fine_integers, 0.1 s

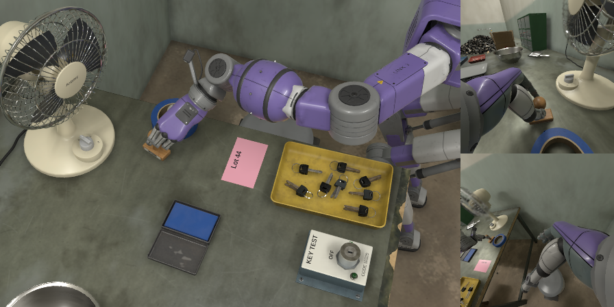R 479 -57 270, -16 75 -65, 96 -4 -28, 96, tips 15 -12 123, 21 106 124, 4 106 125, -13 107 122. L 671 489 66, 52 2 -86, -17 -98 -13, 15, tips 15 -25 124, 15 -64 125, 6 -44 72, -10 -40 63. Camera 282 1204 1123, 17 -56 -81, -95 -30 1
47875,-5698,26986,-17762,-15029,-5070,9600,1493,-1201,12307,2112,10563,12425,394,10631,12533,-1256,10667,12163,67107,48945,6596,-29319,3142,-8137,1450,1526,-2461,12401,1511,-6440,12531,631,-4384,7155,-1008,-4035,6338

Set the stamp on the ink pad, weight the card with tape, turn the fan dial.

47878,-5705,26998,-17766,-15027,-5074,9600,1492,-1201,12307,2112,10562,12425,393,10631,12533,-1256,10666,12164,66946,49136,8339,-29307,3010,-8138,0,1706,-4419,11869,1817,-4514,11865,631,-4386,6850,-1008,-4036,6127
